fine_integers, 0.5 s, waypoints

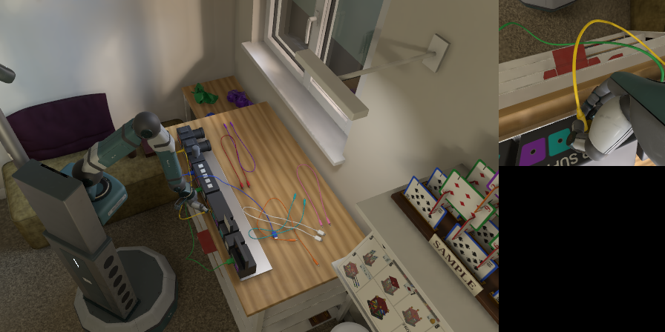R 303 -389 825, 8 -86 -50, 36 50 -79, 2, tips 18 32 106, 19 53 108, 7 43 74. Base. Camera -577 -974 2351, 61 27 -75, 44 -90 4
30263,-38944,82496,4085,24883,-14018,155,1790,3178,10619,1907,5332,10764,656,4335,7403,0,0,0

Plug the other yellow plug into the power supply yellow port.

30256,-38928,82496,4084,24890,-14015,0,2069,5658,9142,2403,3120,8998,663,4344,6892,-2,0,-5
